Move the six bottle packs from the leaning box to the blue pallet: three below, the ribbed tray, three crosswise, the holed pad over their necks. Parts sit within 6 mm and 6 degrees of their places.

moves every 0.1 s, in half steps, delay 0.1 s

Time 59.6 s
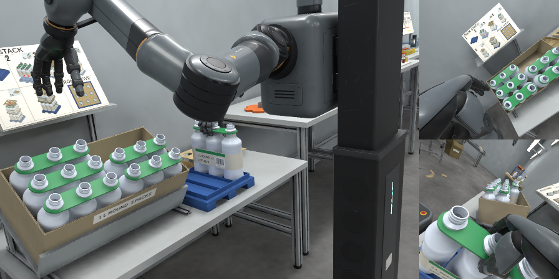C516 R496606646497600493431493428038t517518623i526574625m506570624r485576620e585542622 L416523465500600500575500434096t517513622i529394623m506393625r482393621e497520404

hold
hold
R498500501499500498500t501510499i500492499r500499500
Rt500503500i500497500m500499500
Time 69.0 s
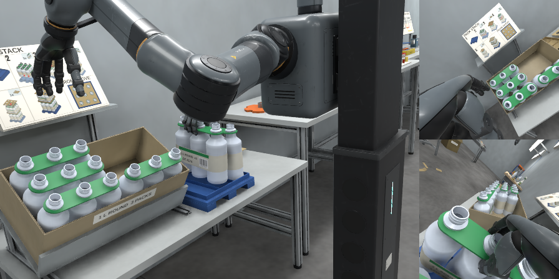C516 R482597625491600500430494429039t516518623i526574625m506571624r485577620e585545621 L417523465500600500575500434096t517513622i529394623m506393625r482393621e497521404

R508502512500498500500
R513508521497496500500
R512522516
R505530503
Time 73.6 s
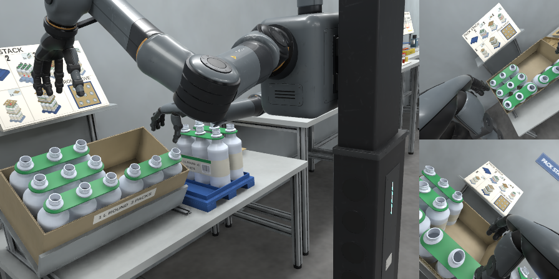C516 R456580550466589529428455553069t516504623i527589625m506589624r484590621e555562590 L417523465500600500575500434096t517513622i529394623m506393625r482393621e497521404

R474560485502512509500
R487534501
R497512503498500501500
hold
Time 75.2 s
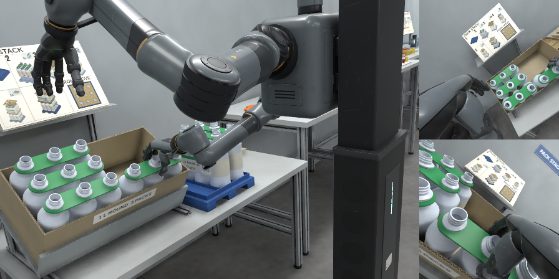C516 R445605553463587533436450558054t516510624i527580625m506580624r484581621e551565577 L417523465500600500575500434096t517513622i529394623m506393625r482393621e497521404

Rt501499500i500495500m500495500
Ri500501500m500495500
R502494499499500498500i500501500m500495500
R498470501496500495500t500502500i500498500m500501500
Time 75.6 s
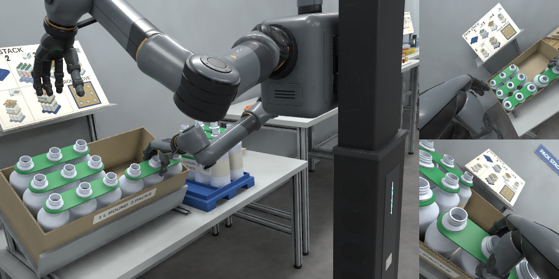C516 R445605553463587533436450558051t517509624i526578625m506575624r484582621e550564578 L417523465500600500575500434096t517513622i529394623m506393625r482393621e497521404

R495440504493500492500t500508499i500494499m500499499r500499500
R492408507489500488500t500515499i499491499m500498499r500498500
R491384508486500483500t501516499i499491499m500495499e476470515
R491374508486500483500t501516499i499490499m500493499r500498500e467462510
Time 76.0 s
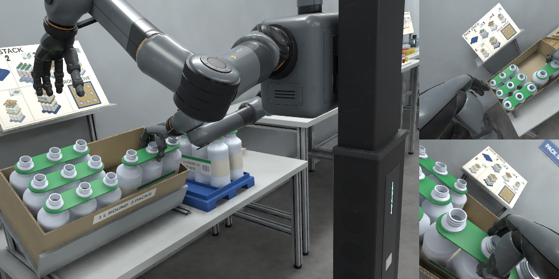C516 R443587554471592525431462562047t516512624i526576625m506574624r484580621e547560581 L417523465500600500575500434096t517513622i529394623m506393625r482393621e497521404

R489372509486500483500i499489499m500493499r500498500e463458503
R489376509486500483500t502515498e457440508
R492384509486500483500i499490498r500498500e455424518
R494408508489500488500e463426522
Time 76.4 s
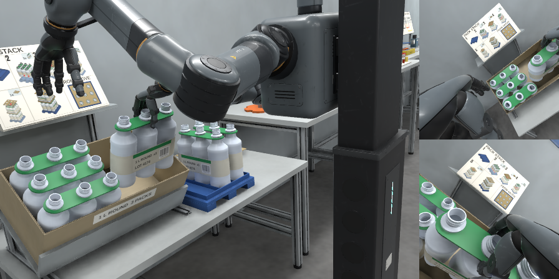C516 R442563555481597515428476565042t516514623i526574625m506571624r485579621e541552582 L417523465500600500575500434096t517513622i529394623m506393625r482393621e497521404

R495434507493500492500e475442517
R497464503496500495500e487466509
R500488500r500498500
hold
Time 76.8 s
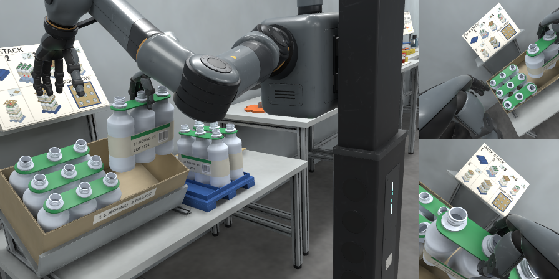C516 R441552556487599510426484566041t517514623i526574624m506571624r485578621e535540585 L417523465500600500575500434096t517513622i529394623m506393625r482393621e497521404

hold
R517490522502486499500e517490541
R535480544502470496500e538478583
R554474565502458493500e561486598
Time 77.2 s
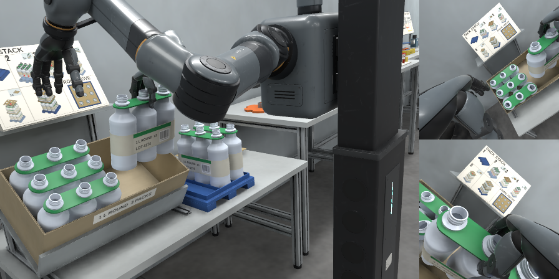C516 R443551559487599510422484560041t517514623i526574624m506570624r485577621e536539589 L416524464500600501575500434096t517513622i529394623m506393625r482393621e497521404

R567468577503448492500e580500595
R571466581503442492500e589500587
R569466583504440489500
R561474577504442489500
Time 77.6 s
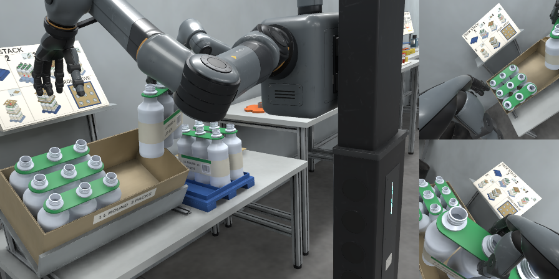C516 R457544576489599508404487525041t517515623i526574624m506570624r485577621e552537609 L417523465500600500575500434096t517513622i529394623m506393625r482393621e497521404

R552482572502442490500
R541494568502440490500
R527506561503442492500
R513518555503442492500
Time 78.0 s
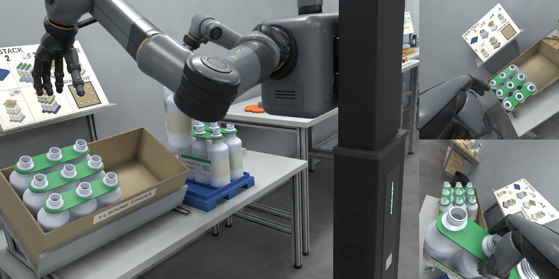C516 R467542591492599507402494481041t517515623i526574624m506570624r485577621e569536620 L417523465500600501575500434096t517513622i529394623m506393625r482393621e497521404

R505532549502442490500
R498558547502444490500
R494584545503448492500
R493608538502460496500
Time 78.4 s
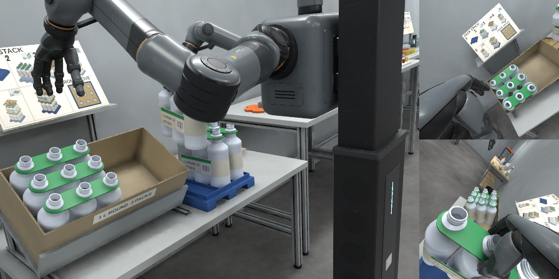C516 R468552602496600507419501441041t517515623i526574624m506570624r485577621e571535621 L417523465500600500575500434096t517513622i529394623m506393625r482393621e497521404

R495622531500476497500
R497624524502488499500
R497616518
R498594510
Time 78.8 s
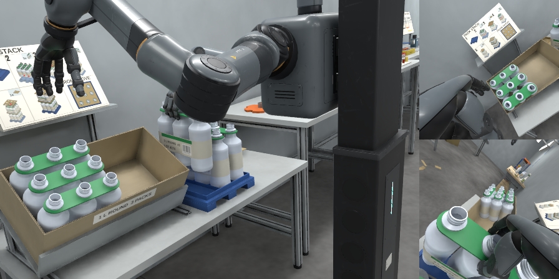C516 R467579608497600507430503429041t517515623i526574624m506570624r485577621e570542618 L417523465500600500575500434096t517513622i529394623m506393625r482393621e497521404

R498568507
R500550503
R500538500
R500520500
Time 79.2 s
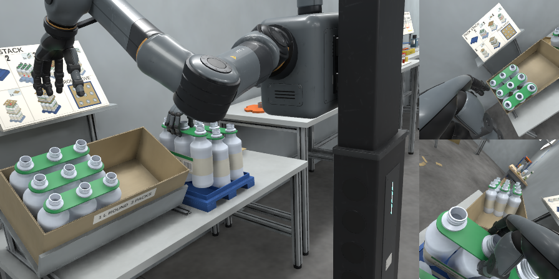C516 R467594610497600507430503429041t517515623i526574624m506570624r485577621e571548615 L417523465500600500575500434096t517513622i529394623m506393625r482393621e497521404

R500506500
hold
hold
R508504506498500501500
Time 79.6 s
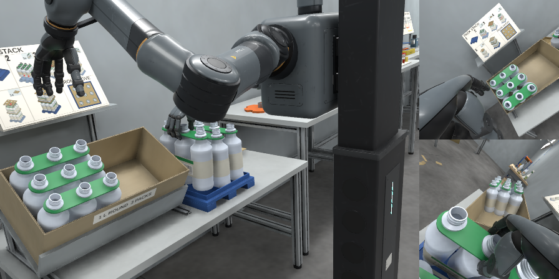C516 R467596610497600508430503429041t517515623i526574624m506570624r485577621e571549614 L417523465500600500575500434096t517513622i529394623m506393625r482393621e497521404

R514512509
R511524506498500501500
R504530502
R505522496
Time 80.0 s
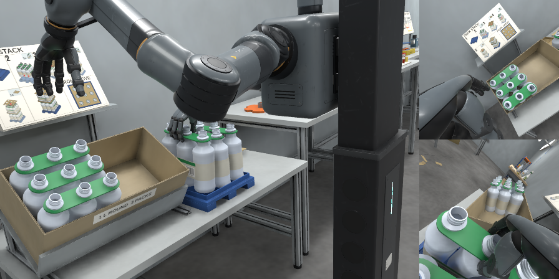C516 R469599611496600506430502429041t517515623i526574624m506570624r485577621e573550614 L417523465500600500575500434096t517513622i529394623m506393625r482393621e497521404

R508508493499500498500
R502506499496500495500
R491510511495500494500
R483514514493500492500
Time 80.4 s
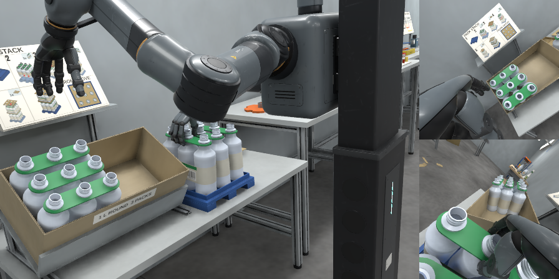C516 R469603611498600505430502429041t517515623i526574624m506570624r485577621e573551613 L417523465500600500575500434096t517513622i529394623m506393625r482393621e497521404

R483514514493498492500r500498500
hold
R498500501
hold
